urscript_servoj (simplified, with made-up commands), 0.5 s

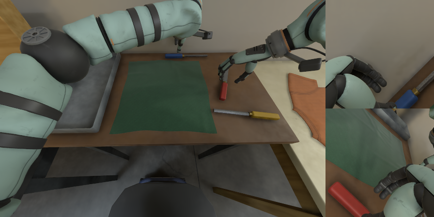R joints 77 85 -39 108 136 -82 -2, 534 -232 53, 0 0 -100, 37 93 0, 36, tips 13 15 104, 18 64 105, 4 63 105. L joints 118 23 -76 63 76 -86 97, 720 -69 59, 23 0 -97, -97 0 -23, 27, tips 13 -20 104, 18 -59 105, 4 -59 105. Torso joints 95. Base. Head 0 39. Camera 255 -2 320, 51 0 -86, 0 -100 0
right: servoj([1.3509, 1.4792, -0.6775, 1.8879, 2.3755, -1.4284, -0.0342])
right: rq_move(141)
right: set_thumb([0.013, 0.015, 0.104])
right: set_index([0.018, 0.064, 0.105])
right: set_middle([0.004, 0.063, 0.105])
left: servoj([2.0522, 0.4009, -1.3285, 1.0937, 1.3225, -1.5078, 1.6931])
left: rq_move(170)
left: set_thumb([0.013, -0.020, 0.104])
left: set_index([0.018, -0.059, 0.105])
left: set_middle([0.004, -0.059, 0.105])
set_torso([0.095])
set_base([0.000, 0.000, 0.0000])
set_head([-0.0015, 0.6791])

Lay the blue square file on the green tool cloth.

right: servoj([1.3497, 1.4780, -0.6775, 1.8864, 2.3748, -1.4281, -0.0358])
right: set_thumb([0.013, 0.015, 0.105])
right: set_middle([0.004, 0.064, 0.105])
left: servoj([2.0493, 0.3920, -1.3327, 1.0817, 1.3055, -1.4931, 1.6915])
left: rq_move(169)
left: set_thumb([0.012, -0.019, 0.104])
set_base([0.000, 0.000, -0.0003])
